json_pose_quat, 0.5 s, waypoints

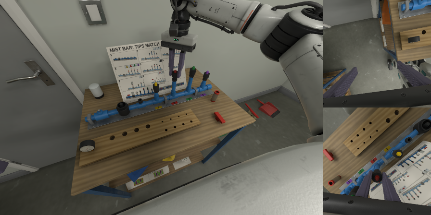R 567 -233 184, 0 0 -100, 73 68 0, 30. L 319 385 190, 0 0 -100, 0 -100 0, 128. Base. Head -18 49. Camera 144 -24 468, 63 -21 -75, -31 -95 0
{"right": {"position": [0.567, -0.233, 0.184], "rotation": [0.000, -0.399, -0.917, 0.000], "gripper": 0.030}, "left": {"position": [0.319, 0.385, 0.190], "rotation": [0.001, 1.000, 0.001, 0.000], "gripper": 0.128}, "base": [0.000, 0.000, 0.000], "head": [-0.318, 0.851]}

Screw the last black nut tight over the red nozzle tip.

{"right": {"position": [0.567, -0.234, 0.184], "rotation": [-0.001, -0.802, -0.597, 0.003], "gripper": 0.000}, "left": {"position": [0.320, 0.385, 0.189]}}
